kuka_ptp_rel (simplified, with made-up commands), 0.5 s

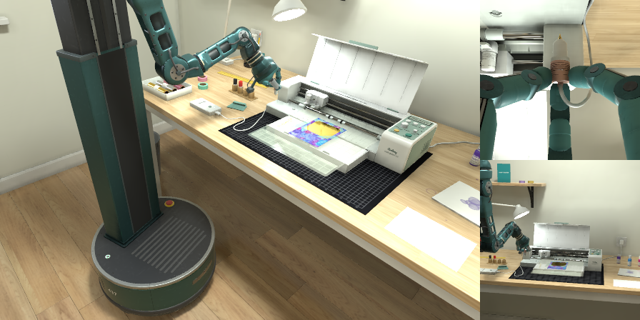R joints -63 8 103 -28 -82 -61, 330 429 134, 19 71 -68, -75 55 37, 9, tips 0 -16 152, 15 8 152, -5 3 152. Torso joints 702. Base. Camera 834 -736 626, -41 72 -56, 86 51 3

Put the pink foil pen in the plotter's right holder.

PTP_REL {A1 6.40, A2 9.69, A3 -13.25, A4 2.62, A5 4.71, A6 -4.67}
GRIP(0.0)
SET_thumb({thumb_x 0.0, thumb_y 4.1, thumb_z -2.0})
SET_index({index_x -4.0, index_y -3.0, index_z -2.9})
SET_middle({middle_x 4.0, middle_y -3.0, middle_z -3.9})
